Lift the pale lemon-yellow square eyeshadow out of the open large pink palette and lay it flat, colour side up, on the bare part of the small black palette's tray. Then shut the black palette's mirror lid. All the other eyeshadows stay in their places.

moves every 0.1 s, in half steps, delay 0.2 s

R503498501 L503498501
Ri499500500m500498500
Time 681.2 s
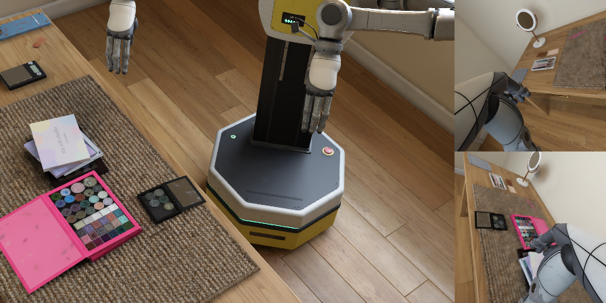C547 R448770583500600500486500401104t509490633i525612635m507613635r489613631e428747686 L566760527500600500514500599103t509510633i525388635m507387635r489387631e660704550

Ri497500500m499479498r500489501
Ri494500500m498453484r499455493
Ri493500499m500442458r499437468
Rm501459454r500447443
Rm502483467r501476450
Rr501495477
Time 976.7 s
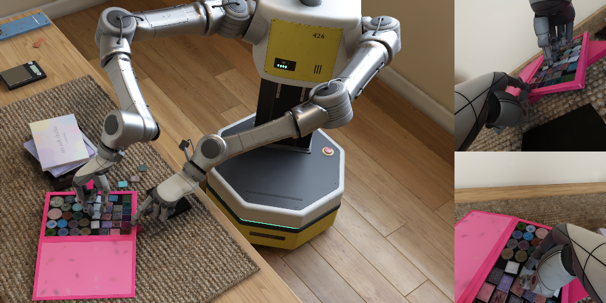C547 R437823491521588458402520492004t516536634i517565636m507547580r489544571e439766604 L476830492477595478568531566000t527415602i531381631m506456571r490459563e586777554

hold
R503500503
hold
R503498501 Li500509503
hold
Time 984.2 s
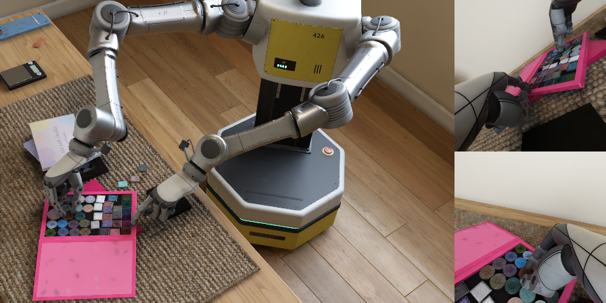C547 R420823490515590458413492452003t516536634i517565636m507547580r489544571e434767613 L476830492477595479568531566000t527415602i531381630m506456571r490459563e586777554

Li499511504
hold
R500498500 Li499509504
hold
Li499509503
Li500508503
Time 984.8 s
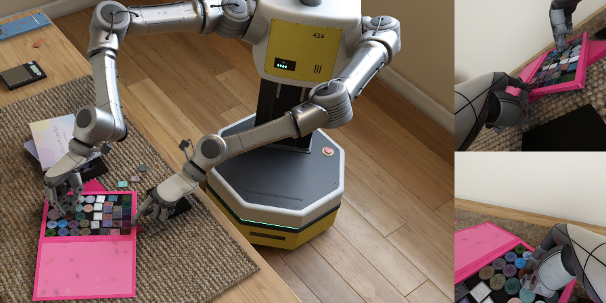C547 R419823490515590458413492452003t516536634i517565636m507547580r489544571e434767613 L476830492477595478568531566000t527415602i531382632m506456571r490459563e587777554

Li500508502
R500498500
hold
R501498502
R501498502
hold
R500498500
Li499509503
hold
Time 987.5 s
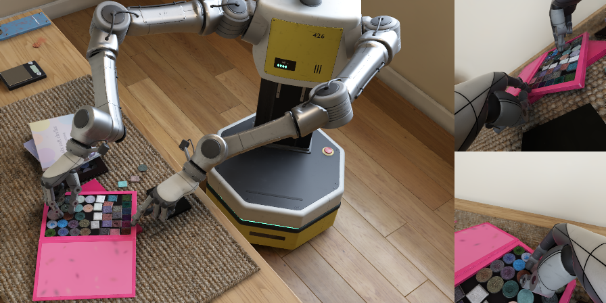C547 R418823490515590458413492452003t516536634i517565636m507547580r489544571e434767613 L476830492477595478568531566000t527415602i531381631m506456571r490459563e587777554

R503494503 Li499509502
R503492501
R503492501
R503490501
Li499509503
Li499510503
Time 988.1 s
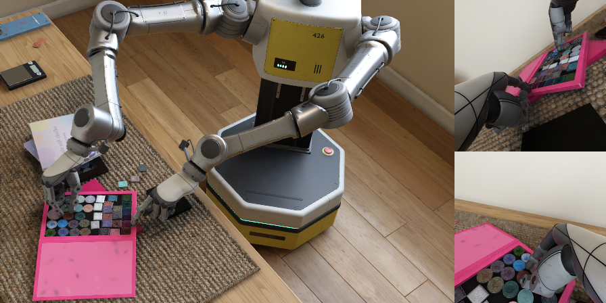C547 R418822490515590458413492452003t516536634i517565636m507547580r489544571e434767613 L476830492477595479568531566000t527415602i531381631m506456571r490459563e586777554

hold
hold
R518484512502498495500 Li499510504
R535472527507498491500
R549466545508498488500
R559472560508498488500
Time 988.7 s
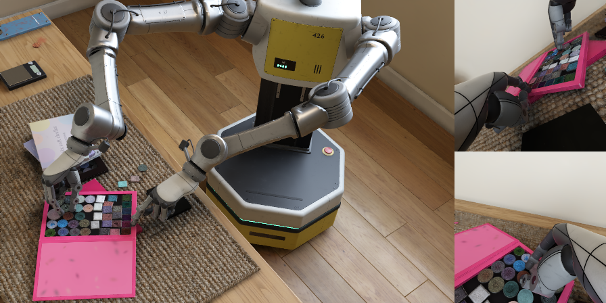C547 R421820492517590459413495451003t516536634i517565636m507547580r489544571e433764615 L475830492477595479568531566000t527415602i531382631m506456571r490459563e587777554

R561480570505498491500e487474553
R562488576503498497500e487478557 Li500509503
R561494579e489484557
R561500579
R559504580
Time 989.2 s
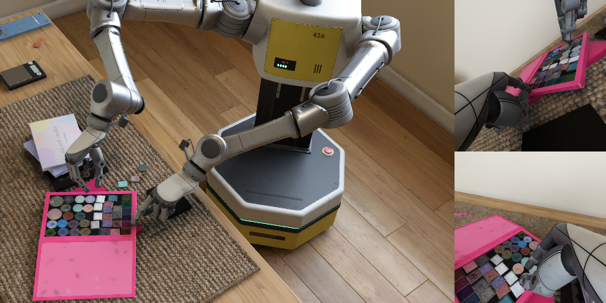C547 R436814509523590462413502450003t516536634i517565636m507547580r489544571e430758631 L476830492477595479568531566000t527415602i531382631m506456571r490459563e586777554

R557508580
R555512581
R554518579
R545522568
R535522553
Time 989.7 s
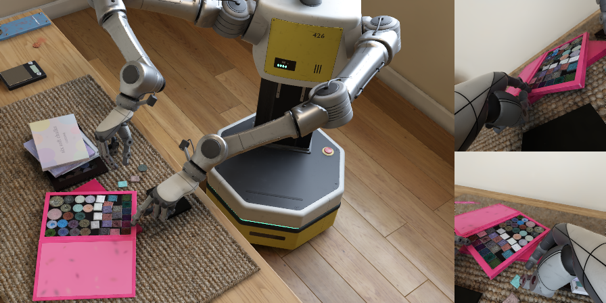C547 R451816530523590462413502450003t516536634i517565636m507547580r489544571e428757645 L476830492477595479568531566000t527415602i531381631m506456571r490459563e586777554

R524518538
R518512527 Li499509502
R509506516
hold
hold
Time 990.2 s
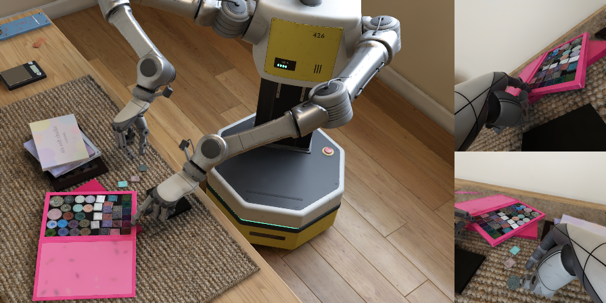C547 R458821541524590463413502450003t516536634i517565636m507547580r489544571e427757650 L476830492477595479568531566000t527415602i531382631m506456571r490459563e586777554

Li499510503
R504498498
R511504489 Li499511504
R518510480
R519514477
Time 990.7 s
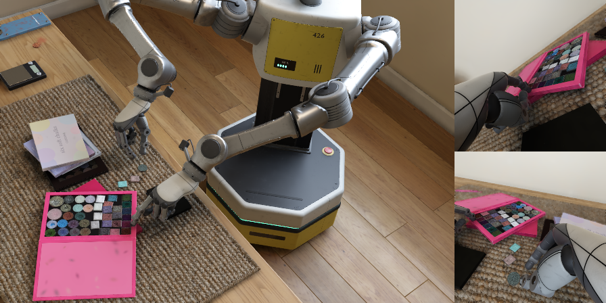C547 R459822541524590463414502450003t516536634i517565636m507547580r489544571e427757649 L476830492477595479568531566000t527415602i531381631m506456571r490459563e586777554

R515516483 Li499510503
R509514490
R505512496
R502510499
R500506500
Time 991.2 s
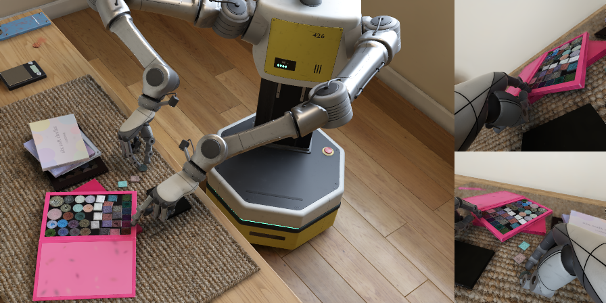C547 R462826537524590463413503450003t516536634i517565636m507547580r489544571e427760643 L476830492477595479568531566000t527415602i531382631m506456571r490459563e586777554

R500502500
R503500501
R503500501
hold
Li499509504
hold
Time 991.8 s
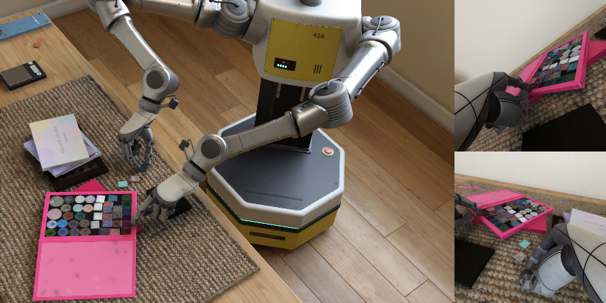C547 R462827536524590463413502450003t516536634i517565636m507547580r489544571e427760642 L476830492477595479568531566000t527415602i531382631m506456571r490459563e586777554

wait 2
R501500502 Li499510503
hold
R501500502
Li499509502
R501502502
Li499508502
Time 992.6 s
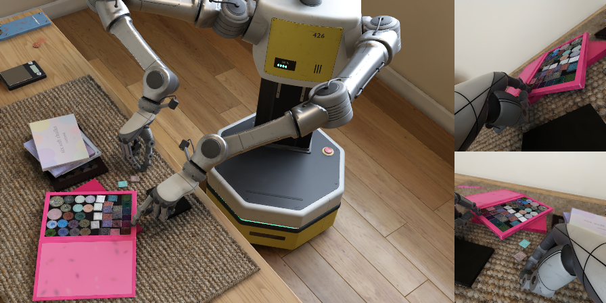C547 R462827537524590463414502450003t516536634i517565636m507547580r489544571e427760642 L476830492477595478568532566000t527415602i531382632m506456571r490459563e586777554

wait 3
Rt500504500i500495500
Rt501505500i501494500
Rt501505500i501493500
Ri501494500
Rt500502499i500496498m500500499r500500499
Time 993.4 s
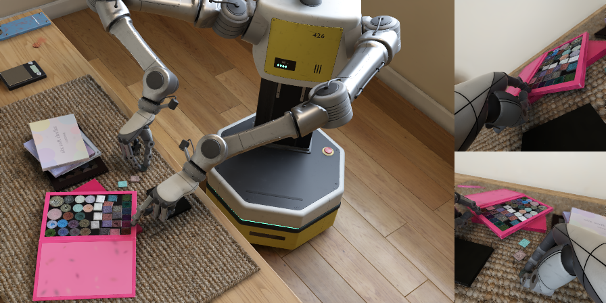C547 R461828537524590463413502450000t517539635i517561636m507547580r489544571e427760642 L476830492477595479568531566000t527415602i531381631m506456571r490459563e586777554

R502498499i500497498m500500498r500500498
Ri500498499
Ri500500499m500500498
hold
R503496501
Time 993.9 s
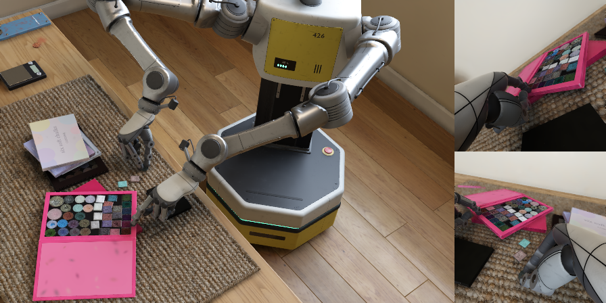C547 R461828537524590463413502450000t516537635i518556636m507547578r489544569e427760642 L476830492477595479568531566000t527415602i531381631m506456571r490459563e586777554

R503494501
R501492502 Li500508503
R501492502
R502490499
R502478499
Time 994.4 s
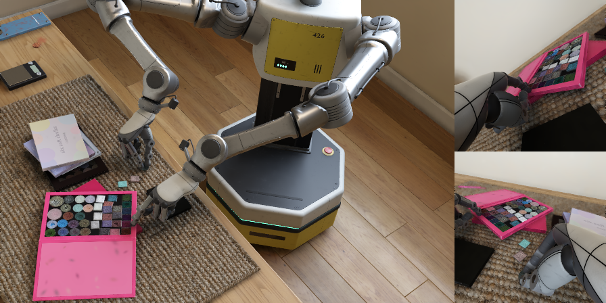C547 R462827537524590463413503450000t516536635i518556636m507547577r489544569e427760643 L476830492477595479568531566000t527415602i531381631m506456571r490459563e586777554

R501462502
R501464502
R501480502
Re503492497
Li499509503
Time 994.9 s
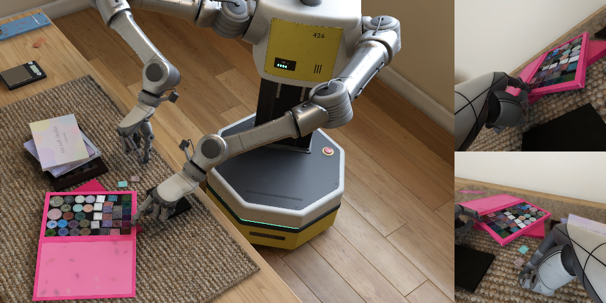C547 R462820537524590463413502450000t516536635i518556636m507547577r489544569e427758644 L476830492477595479568531566000t527415602i531381631m506456571r490459563e586777554

hold
hold
hold
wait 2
R491494484499500498500
R477490466
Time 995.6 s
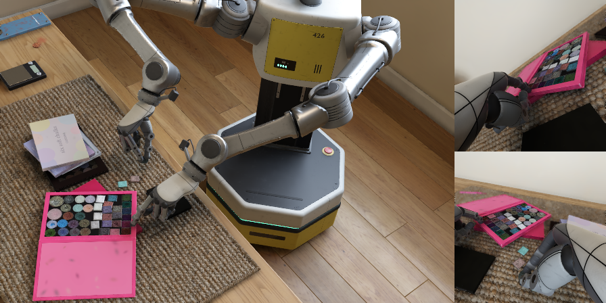C547 R461820537524590463413502450000t516536635i518556636m507547577r489544569e428757644 L476830492477595479568531566000t527415602i531381631m506456571r490459563e586777554

R466486449
R460484439501500497500
R457488433
R457492433499500498500
R457496431499500498500
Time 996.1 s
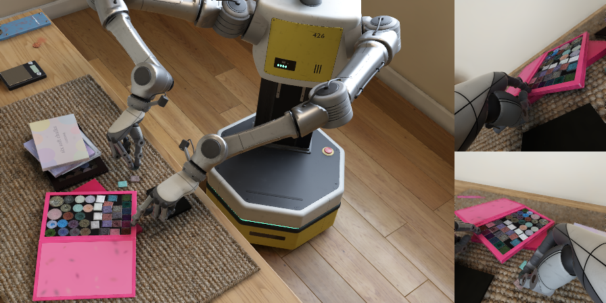C547 R454817525526590464414505450000t516536635i518556636m507547577r489544569e429758637 L476830492477595478568531566000t527415602i531381631m506456571r490459563e586777554

R457498431498500496500
R458502431e513504447
R458502431499502498500e515508442
R458502431499502498500e517512441 Li499509502
R460508434499502498500
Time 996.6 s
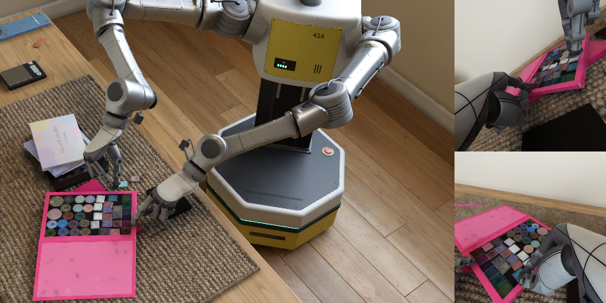C547 R442817506529589465414508449000t516536635i518556636m507547577r489544569e431759623 L476830492477595478568531566000t527415602i531381631m506456571r490459563e586777554

R466510445497500499500
R476512458 Li499510503
R485516474 Li499509503
R492516486
R498510494
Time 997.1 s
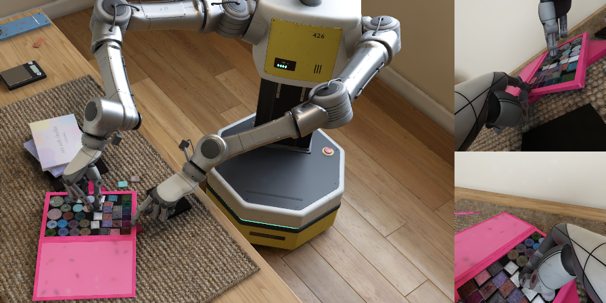C547 R433820491531588464415510449000t516536635i518556636m507547577r489544569e435763612 L475830492477595478568531566000t527415602i531382630m506456571r490459563e586777554

Li499511504
hold
R501500502
Li499510503
hold
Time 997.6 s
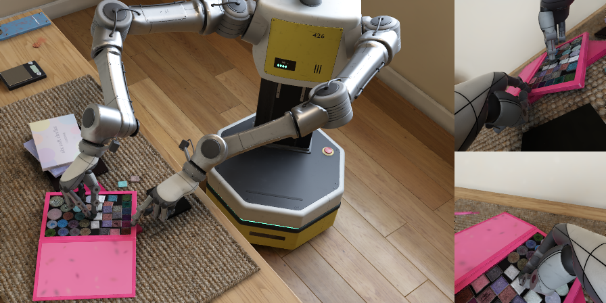C547 R433822490531588464414509449000t516536635i518556636m507547577r489544569e435764611 L476830492477595479568531566000t527415602i531382631m506456571r490459563e586777554

hold
R502498499 Li499509503
hold
hold
hold
hold
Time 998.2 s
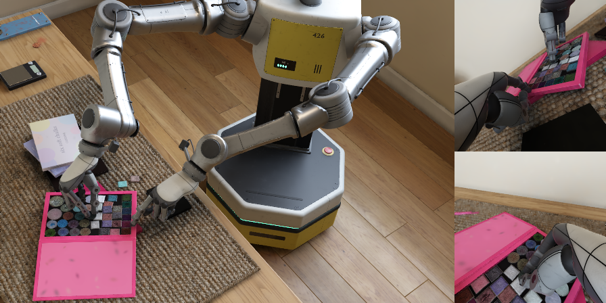C547 R432822489531588464414509449000t516536635i518556636m507547577r489544569e435764611 L476830492477595479568531566000t527415602i531382631m506456571r490459563e586777554

hold
R501500502 Li500509503
hold
hold
R501498502
hold
R501500502
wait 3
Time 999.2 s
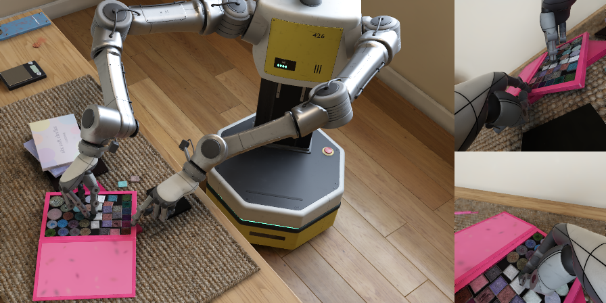C547 R432823490531588464414509449000t516536635i518556636m507547577r489544569e435765611 L476830492477595478568531566000t527415602i531382631m506456571r490459563e586777554

hold
Ri500503500r500500499
Rt500503499i499505500m500500501r500500501 Li499509504
Rt500501499i498511501m500500502r500500502
Rt500500499i499508500m500500503
Rt500499500i499508499 Li499507503
Ri500503498 Li499508503
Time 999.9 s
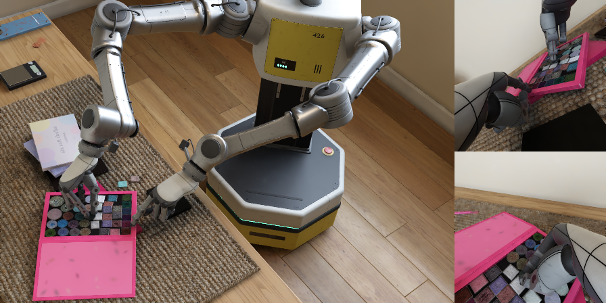C547 R432823490531588464414509449000t516538634i517560637m507547579r489544570e435765611 L476830492477595478568532566000t527415602i531382632m506456571r490459563e587777554

hold
Li500508502
R501498502 Li500507502
Li500506501
R502494504
R502492506 Li500507502
R503488512 Li499508502
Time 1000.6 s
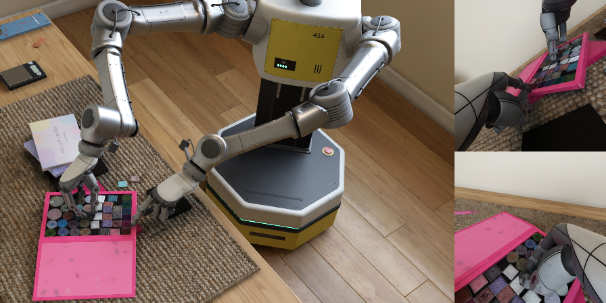C547 R432823490531588464414509449003t516537634i517564635m507547581r489544571e435765611 L476830492477595478568532566000t527415602i531381631m506456571r490459563e587777554

R503484523
R503484523
Li500509503
R502496504 Li500509503
hold
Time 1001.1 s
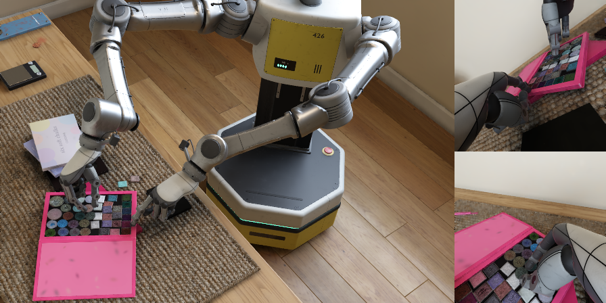C547 R432820494530588464414509449003t516537634i517564635m507547581r489544571e434763615 L476830492477595479568531566000t527415602i531381630m506456571r490459563e586777554

L504510505
hold
L504508505
hold
L504510505i499510504
R502498499500504500500
R504498498501512502500
R506500498500520506500
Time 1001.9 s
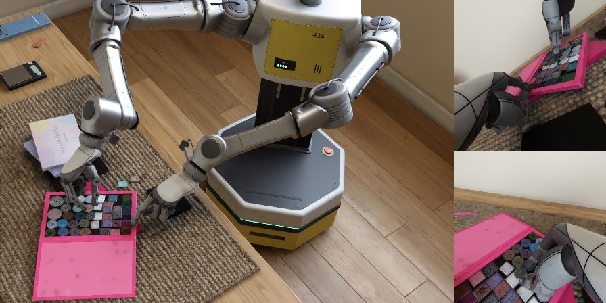C547 R432820494531588464414509450003t516537634i517564635m507547581r489544571e434763615 L476830492477595478568532566000t527415602i531381631m506456571r490459563e587777554

R507500497501528508500
R507498495501534508500e517498467
R508498492499536509500 Li499510503
R508498492500536511500
R508502494502536510500 L504508505
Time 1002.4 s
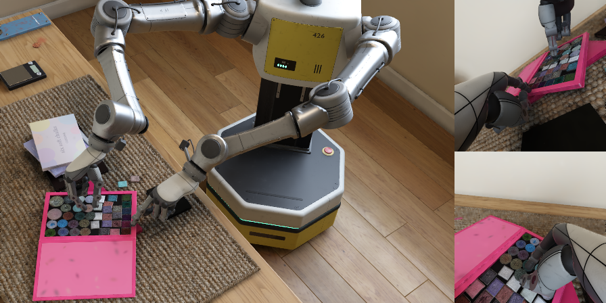C547 R433820493517589459404504471003t516537634i517564635m507547581r489544571e437763609 L476830492477595478568532566000t527415602i531381631m506456571r490459563e587778554

R508500494501536508500
R508500492500536511500 L504510505
R508500492500536511500
R506502493501530508500
R505504496502522506500
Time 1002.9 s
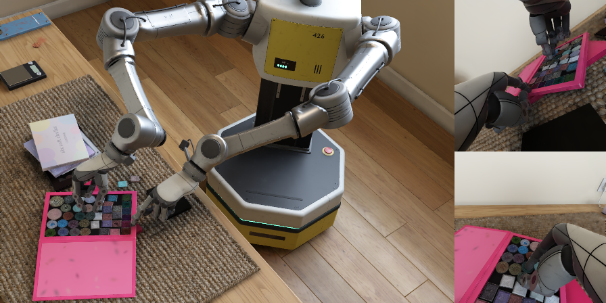C547 R434820491495590457400496504003t516537634i517564635m507547581r489544571e443765597 L476830492477595478568532566000t527415602i531381631m506456571r490459563e587777554

R504506498502514504500
R504506498501508502500e516500481
Re509500490
hold
hold
